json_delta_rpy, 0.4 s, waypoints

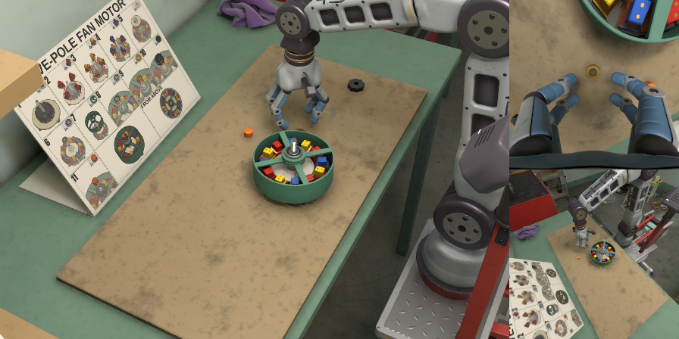R 722 -33 56, 0 0 -100, 71 71 0, 49, tips 18 -33 147, 18 33 146, -18 33 146, -18 -33 146. Base. Camera 240 1013 1005, 35 -63 -70, -88 -48 -1

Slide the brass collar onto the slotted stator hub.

{"arm": {"position": {"x": -1.4, "y": -0.2, "z": -23.8}, "rotation": {"roll": 0.2, "pitch": 0.7, "yaw": -0.5}, "grip": 0.17, "thumb": {"thumb_x": 0.0, "thumb_y": 15.9, "thumb_z": 0.0}, "index": {"index_x": 0.0, "index_y": -14.9, "index_z": 0.0}, "middle": {"middle_x": 0.0, "middle_y": -14.5, "middle_z": 0.0}, "ring": {"ring_x": 0.0, "ring_y": 15.9, "ring_z": 0.0}}, "base": {"forward": 0.1, "left": -0.2, "turn_left": 0.0}}
